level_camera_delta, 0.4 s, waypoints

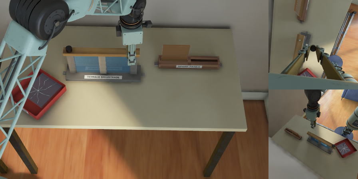R 0 1358 997, 0 100 -1, 12 -1 -99, 28. Camera 1614, 1 85 52, 100 -1 0

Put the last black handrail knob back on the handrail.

R512498571501439500491
